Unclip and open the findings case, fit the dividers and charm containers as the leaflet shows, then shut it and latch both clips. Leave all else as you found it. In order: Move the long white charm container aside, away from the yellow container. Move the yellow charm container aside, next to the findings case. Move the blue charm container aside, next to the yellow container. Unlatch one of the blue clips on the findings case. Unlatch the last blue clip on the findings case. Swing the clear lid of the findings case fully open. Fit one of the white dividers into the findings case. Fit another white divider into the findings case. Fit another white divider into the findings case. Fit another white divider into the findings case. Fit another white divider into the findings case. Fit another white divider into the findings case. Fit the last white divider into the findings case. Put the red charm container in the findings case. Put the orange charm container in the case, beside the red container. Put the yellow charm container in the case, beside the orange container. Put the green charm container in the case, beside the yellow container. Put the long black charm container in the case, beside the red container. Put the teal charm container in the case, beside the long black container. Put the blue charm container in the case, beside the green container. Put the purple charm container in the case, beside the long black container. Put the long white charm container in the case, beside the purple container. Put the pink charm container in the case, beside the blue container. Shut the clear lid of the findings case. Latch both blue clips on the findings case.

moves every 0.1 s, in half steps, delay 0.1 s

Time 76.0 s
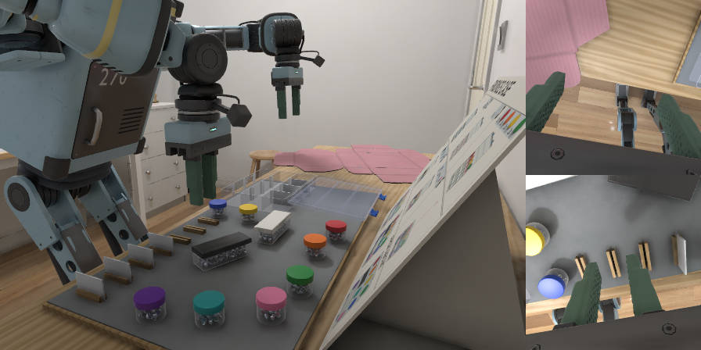C515 R474550387501600500456500410026e415469348 L517530505505600498456500410090e497470580

R436510432
R457520454
R478526476501498502500
R494518492
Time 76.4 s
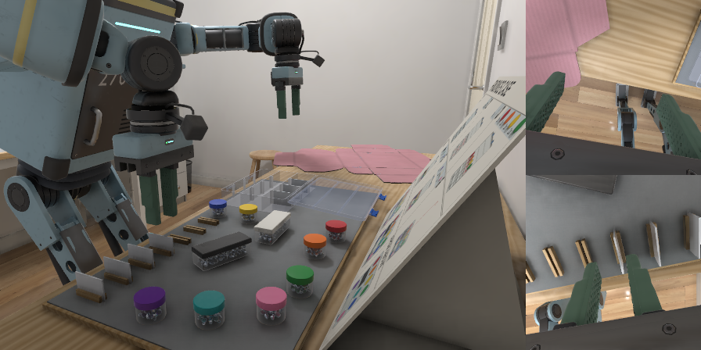C515 R462553374501600500456500410026e397472343 L517530505505600498456500410090e497470580

hold
hold
hold
R500514500497500500494
R502528499497500500488
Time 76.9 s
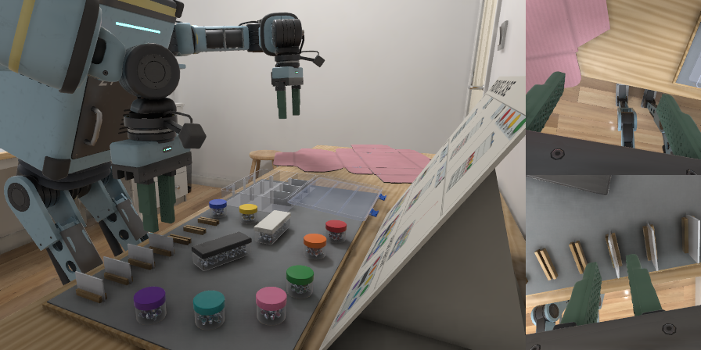C515 R462555374500600500456500410026e396473343 L517530505505600498456500410090e497470580

R500530497
R499524498
R500514500
hold
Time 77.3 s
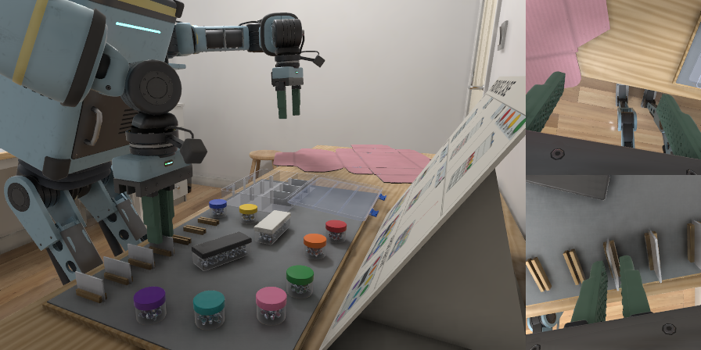C515 R462561373500600499456499410014e398475343 L517530505505600498456500410090e497470580

hold
R500500500500500500486
hold
hold
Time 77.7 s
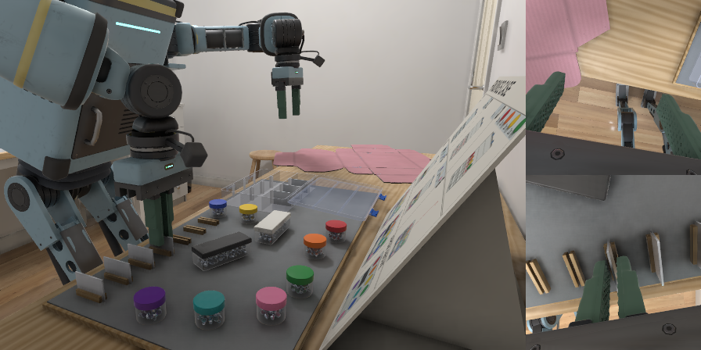C515 R462561373501600499456499410002e398475343 L517530505505600498456500410090e497470580

hold
hold
hold
R498476501
R501450504e489480498
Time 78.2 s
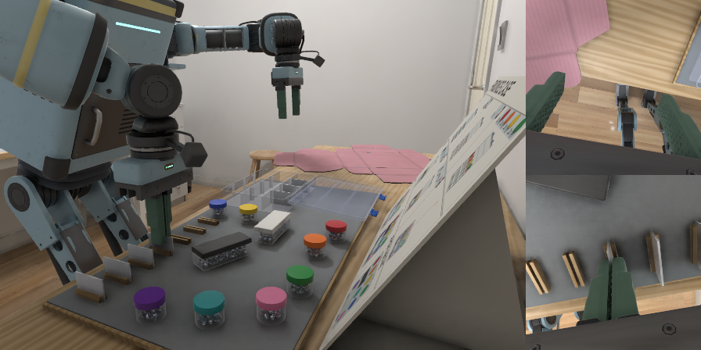C515 R462559373500600499456499410001e397474343 L517530505505600498456500410090e497470580

R515438524e512474503
R531440549
R547462572
R558486587
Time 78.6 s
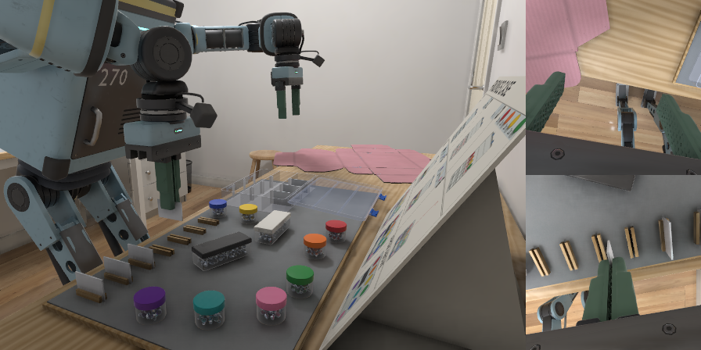C515 R468548383501600499456499410001e404469344 L517530505505600498456500410090e497470580

R561500594500502500500e607488539
R561502594
R560500593
R561500594
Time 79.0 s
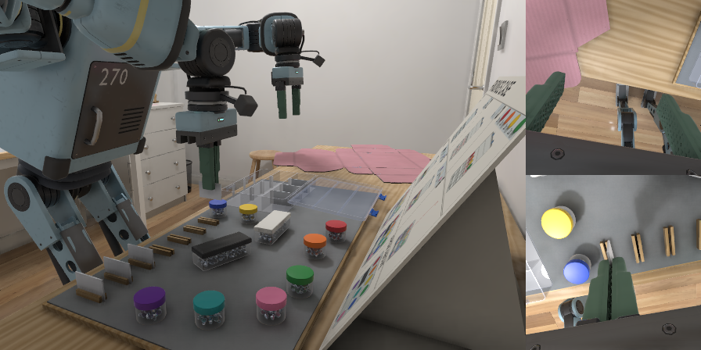C515 R481548403501600499456499410001e427468354 L517530505505600498456500410090e497470580

R562500596e591498565
R561500594
R561500594
R561500594499502498500
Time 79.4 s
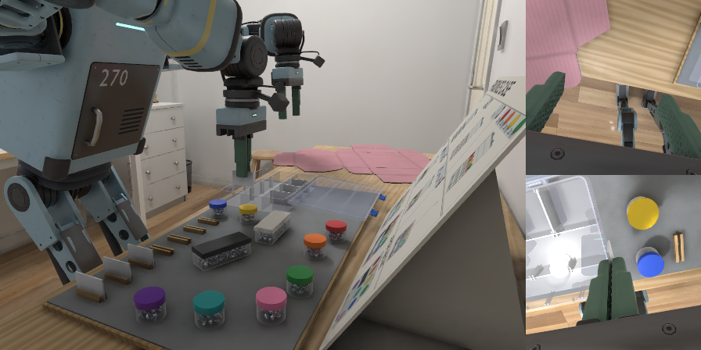C515 R494548424501600499456500410001e445469369 L517530505505600498456500410090e497470580

R557502589
R551506581
R537514555e534510554
R520520528
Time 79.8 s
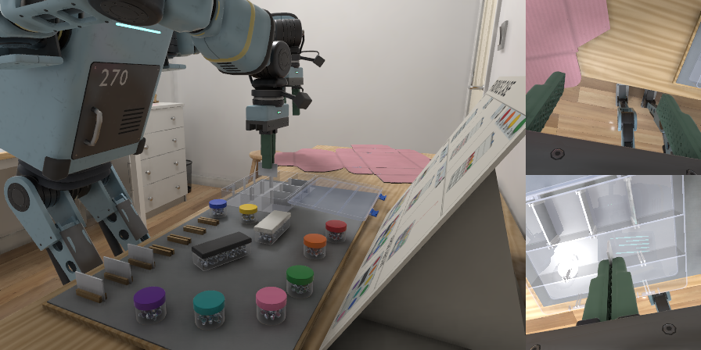C515 R504549441501600499455499411001e457471384 L517530505505600498456500410090e497470580

R507516510502500499500
hold
hold
hold
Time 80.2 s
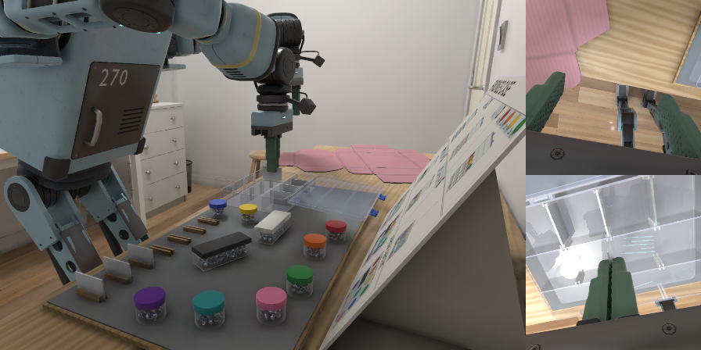C515 R505551442501600499455500411001e458472386 L517530505505600498456500410090e497470580

R500502500
R499506498502498499500
R499512498
R500512500
R500508500
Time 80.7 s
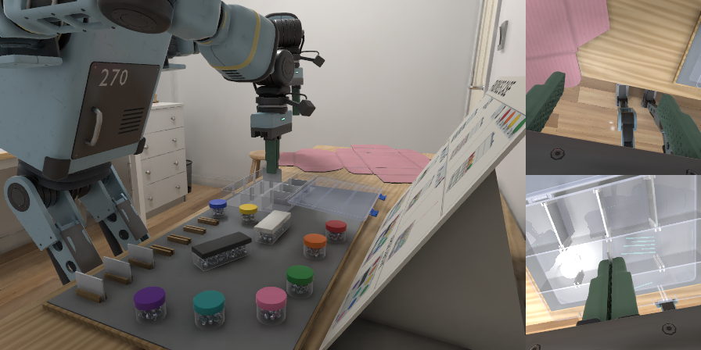C515 R505552442501600500455501410001e457473385 L517530505505600498456500410090e497470580

hold
hold
hold
R500512500
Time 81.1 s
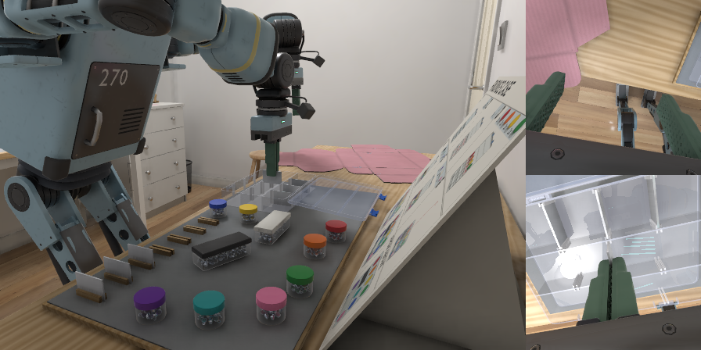C515 R505553442502600500455501410001e457474385 L517530505505600498456500410090e497470580

R500524500
R500530500
R501526502
R501520502
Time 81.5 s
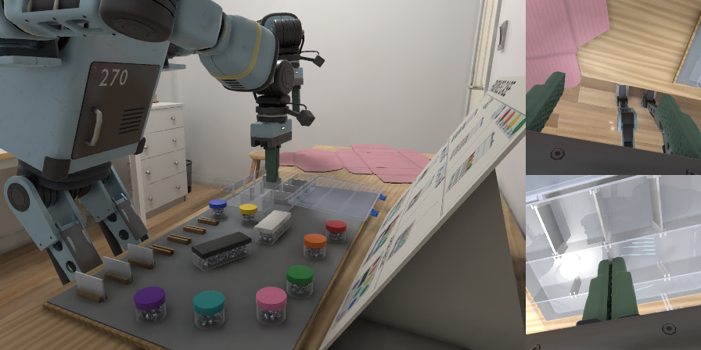C515 R505558442501600500455501411001e458476386 L517530505505600498456500410090e497470580

R500512500500500500515
hold
R500502500
hold
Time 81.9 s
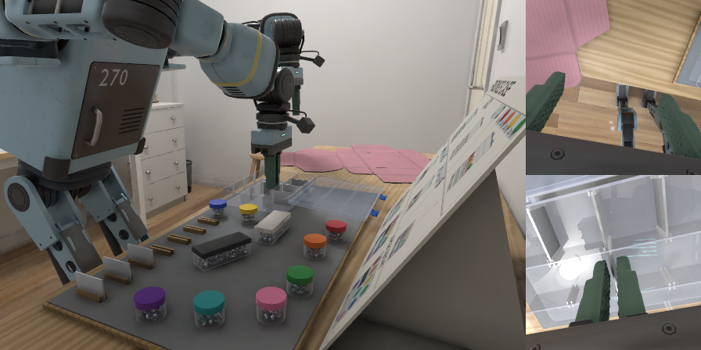C515 R505561442501600500455501411016e458478386 L517530505505600498456500410090e497470580

R500496500
R499476498
R495458494500500500510
R479454468
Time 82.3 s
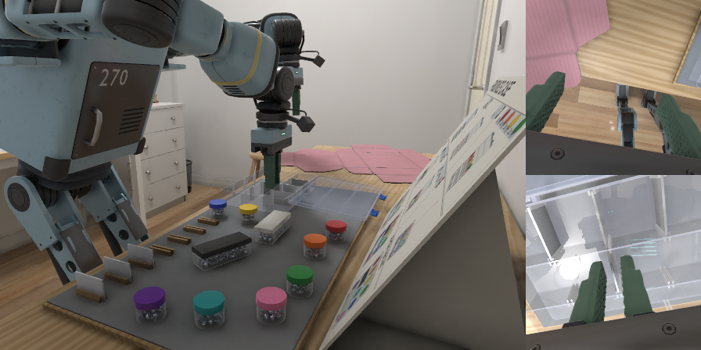C515 R505557442501600500455501410016e457475385 L517530505505600498456500410090e497470580

R460462438
R449478416e446472425
R444492409
R443498411
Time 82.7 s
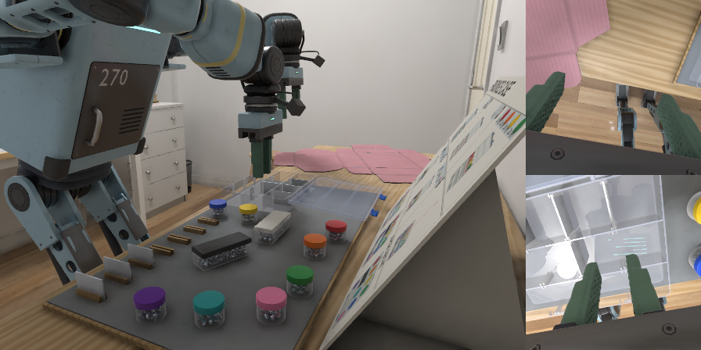C515 R498551430502600500455501410026e450471374 L517530505505600498456500410090e497470580

R443500411
R443500408
R440500407
R443500411e419494450
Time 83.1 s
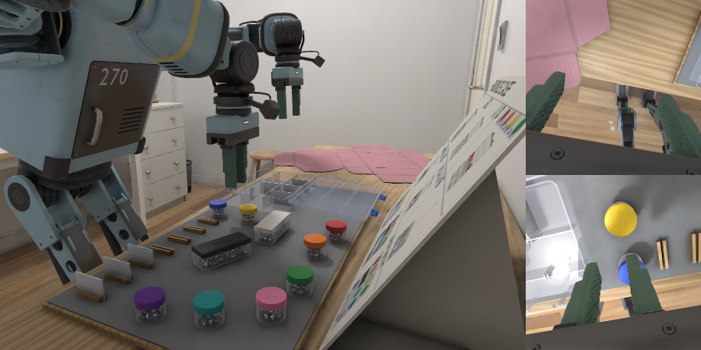C515 R486551410502600500455501410026e434470358 L517530505505600498456500410090e497470580

R444498409498500501500
R444500409
R444498409
R443500408
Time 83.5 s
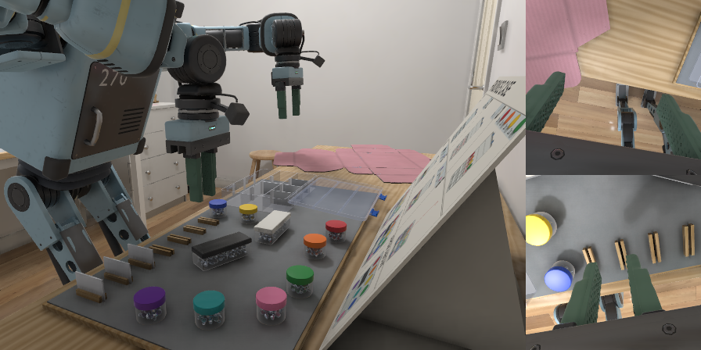C515 R474550391502600499455500410026e414469348 L517530505505600498456500410090e497470580

R444500409
R446504415
R453510425e427506491
R468520449
